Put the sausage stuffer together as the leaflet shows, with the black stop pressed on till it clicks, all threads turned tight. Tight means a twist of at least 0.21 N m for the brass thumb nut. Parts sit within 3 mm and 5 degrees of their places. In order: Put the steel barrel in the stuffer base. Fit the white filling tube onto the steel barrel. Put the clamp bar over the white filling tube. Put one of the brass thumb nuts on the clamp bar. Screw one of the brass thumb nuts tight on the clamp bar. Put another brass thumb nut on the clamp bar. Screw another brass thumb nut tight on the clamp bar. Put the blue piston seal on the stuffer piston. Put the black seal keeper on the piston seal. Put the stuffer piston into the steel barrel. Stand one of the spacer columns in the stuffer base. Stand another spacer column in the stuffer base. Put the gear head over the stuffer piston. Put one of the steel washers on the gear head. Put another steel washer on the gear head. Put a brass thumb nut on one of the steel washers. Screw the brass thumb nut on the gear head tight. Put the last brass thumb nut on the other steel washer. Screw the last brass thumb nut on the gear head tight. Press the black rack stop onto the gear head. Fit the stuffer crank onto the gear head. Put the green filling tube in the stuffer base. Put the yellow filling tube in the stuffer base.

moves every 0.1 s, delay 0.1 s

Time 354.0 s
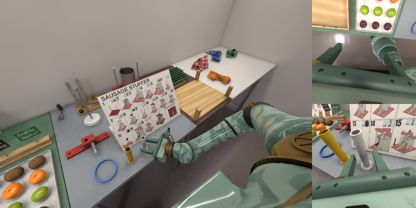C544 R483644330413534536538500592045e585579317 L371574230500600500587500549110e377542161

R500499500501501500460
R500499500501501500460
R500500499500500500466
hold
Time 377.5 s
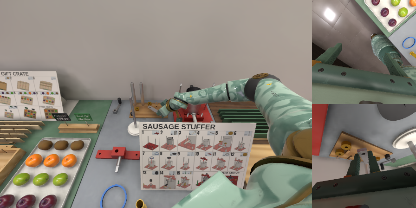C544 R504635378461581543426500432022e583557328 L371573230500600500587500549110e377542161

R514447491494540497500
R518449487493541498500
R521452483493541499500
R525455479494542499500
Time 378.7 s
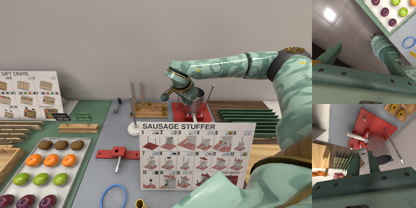C544 R540604359539589524450499587022e586539329 L371573230500600500587500549110e377542161

R523546519503533492500e472515512
R516548523503527492500
R510545522502520493500
R506538519501515495500
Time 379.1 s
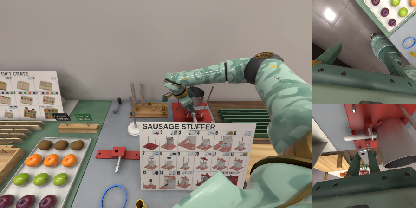C544 R547624368556583505490500599022e573548333 L371573230500600500587500549110e377542161

R503525513501510497500
R501515508501506498500
R500507504
hold
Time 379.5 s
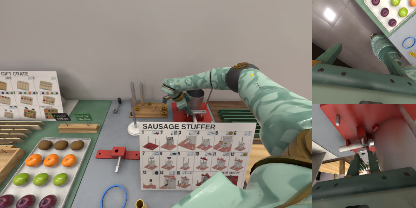C544 R548632373559581500501500600022e566554334 L371573230500600500587500549110e377542161

hold
hold
R500501499
R500503500
R499504500500500499500
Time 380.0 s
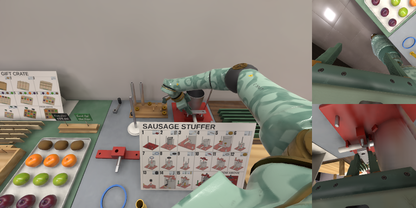C544 R548632373559581500500500600022e566554334 L371573230500600500587500549110e377542161

R499504501
R500505501500500499500
R500505500
R500505500
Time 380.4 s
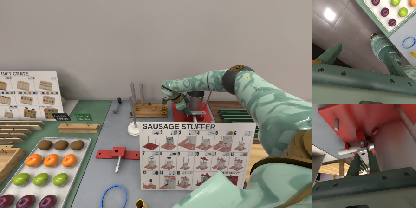C544 R548634373560580500500500600022e564556334 L371573230500600500587500549110e377542161

R500505499
R500505499
R500505500
R500505500
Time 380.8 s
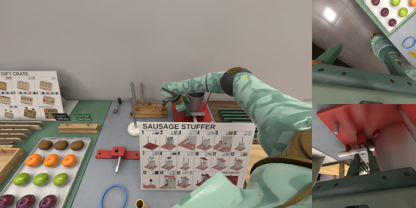C544 R548637373560580500500500600022e563557334 L371573230500600500587500549110e377542161

R500505499
R500505499
R500505500
R500505500
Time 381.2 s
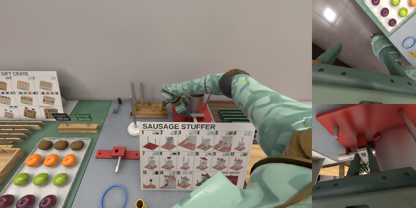C544 R548640373560580500500500600022e563559333 L371573230500600500587500549110e377542161

R500504500
R500504499
hold
R500499500500500500500
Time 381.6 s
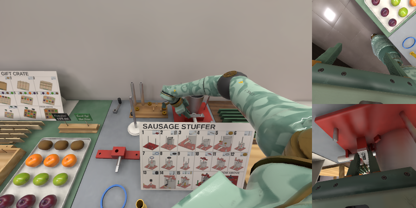C544 R548641373560580500501499600022e562560333 L371573230500600500587500549110e377542161

hold
hold
hold
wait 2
R500500499500500500510
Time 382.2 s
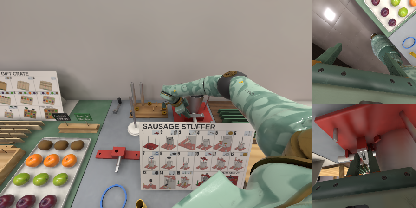C544 R548641373560580500501500600022e562560333 L371573230500600500587500549110e377542161

R500500499499499500507
R500499499
R500494500500500500500
R500487500
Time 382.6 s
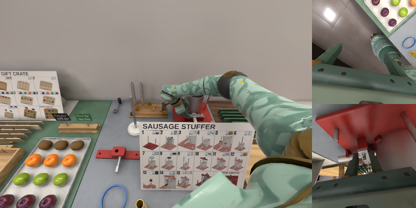C544 R548641373560580500500501600029e562559333 L371573230500600500587500549110e377542161

R501475500
R501465500
R500460501
R500459501
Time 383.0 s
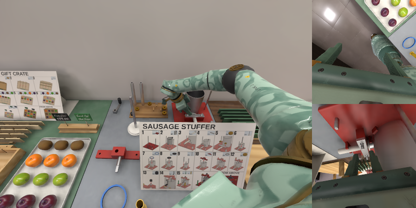C544 R548629373560580500500500600029e566551334 L371573230500600500587500549110e377542161

R499459500500501500500
R497462499500503501514
R483480496500512508500
R467502493502523516500
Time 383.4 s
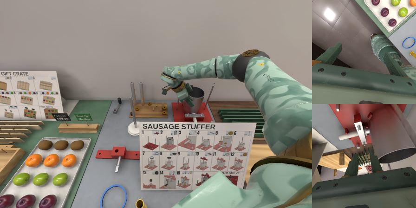C544 R546613373558582499503500600043e569542335 L371573230500600500587500549110e377542161

R458516494504530521500
R457520499507534522500
R460519505509536521500
R464517510512536519500
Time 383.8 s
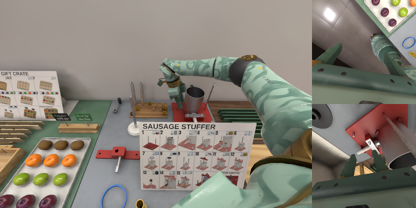C544 R529619372528595486546500589043e568551334 L371573230500600500587500549110e377542161

R470516514514536516500
R475515517516537514500
R481515519518538512500
R486515519520538510500e511524490
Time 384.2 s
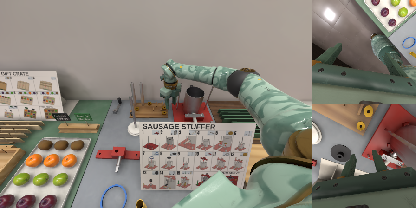C544 R517625378501600498585500553043e570560331 L371573230500600500587500549110e377542161

R490516518521537508500
R493518516523536505500
R494519513523534502500e496513496
R495519509522530500500e488506501
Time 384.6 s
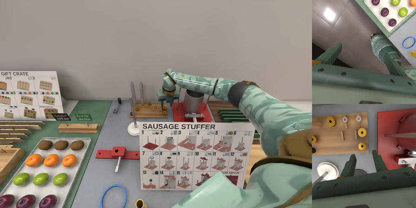C544 R513632385499596528600500502043e571568328 L371573230500600500587500549110e377542161

R497515506518522499500e486501503
R498511503512514498500e487499504
R499505501506507499500e492499503
hold
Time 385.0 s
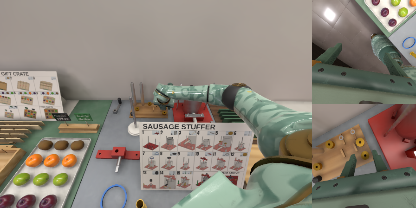C544 R512638388511588546596501474043e566568330 L371573230500600500587500549110e377542161

hold
R501500500500500500500
hold
Re498492503
R499499500e496484506
